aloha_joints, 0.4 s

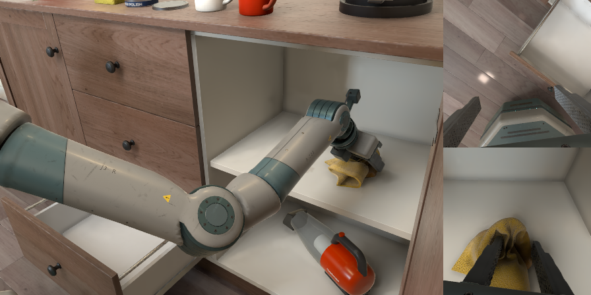R joints -21 56 57 69 42 -59 9, 315 -1029 379, 40 -59 -71, -83 -55 -1, 51. L joints 91 15 -82 106 93 -97 91, 522 -12 509, 0 0 -100, 0 -100 0, 128. Torso joints 298. Camera -488 -607 912, 87 -7 -49, -11 -99 -6
[1.594, 0.271, -1.436, 1.847, 1.631, -1.701, 1.582, 1.00, -0.363, 0.984, 0.992, 1.208, 0.738, -1.035, 0.155, 0.39, 0.298]

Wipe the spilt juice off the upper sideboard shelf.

[1.594, 0.274, -1.435, 1.849, 1.631, -1.701, 1.582, 1.00, -0.467, 0.894, 1.142, 1.476, 0.690, -1.144, 0.212, 0.55, 0.298]
